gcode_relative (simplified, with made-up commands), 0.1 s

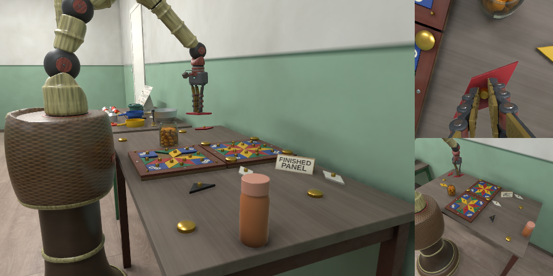R 571 280 175, 1 1 -100, -66 76 0, 12. Base. Camera 524 -1207 371, 6 97 -23, 100 -6 0

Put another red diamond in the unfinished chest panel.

G91 G1 X-11.1 Y-20.5 Z0.3 A0.0 B0.0 C-2.9 S0.2
